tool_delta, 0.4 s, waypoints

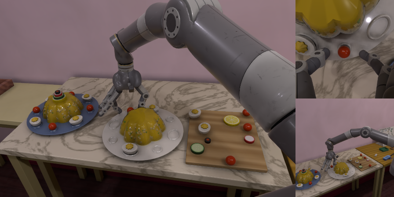R -114 548 812, -3 100 -1, -98 -3 -20, 67, tips 0 -46 176, 30 121 160, 0 44 178, -30 118 163. Base. Camera 592, -4 53 85, 100 7 0

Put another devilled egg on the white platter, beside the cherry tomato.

R510477441500500493501t500499500i500504496m500501500r500504496 B500500500
